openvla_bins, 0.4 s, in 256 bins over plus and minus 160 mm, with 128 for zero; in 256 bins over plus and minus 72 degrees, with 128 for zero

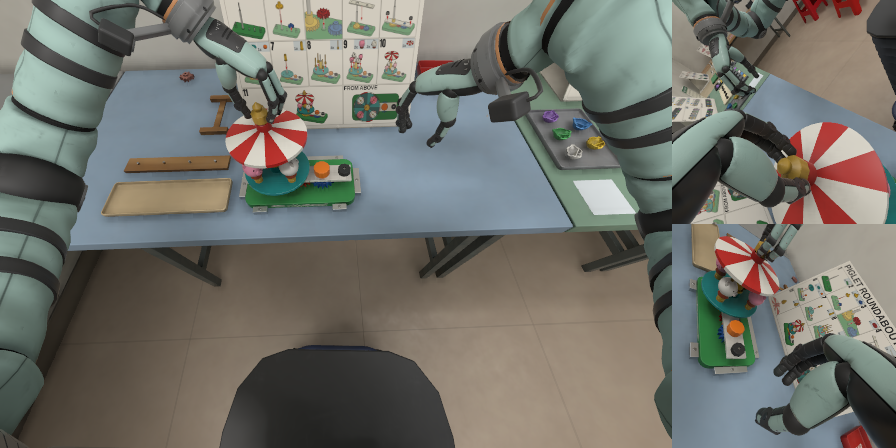R 127 -142 368, 0 47 88, -70 -63 34, 35, tips 12 15 105, 20 63 105, 5 63 105. L -120 -175 376, 0 47 88, -99 -11 5, 24, tips 13 -20 105, 20 -57 105, 5 -57 105. Base. Head 1 46. Camera 440, 0 -47 -88

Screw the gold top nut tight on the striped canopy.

128 128 128 128 128 128 111 128 128 128 128 128 128 128 128 128 128 128 128 128 89 55 94 128 132 128 128 126 128 128 125 128 128 128 128 128 128
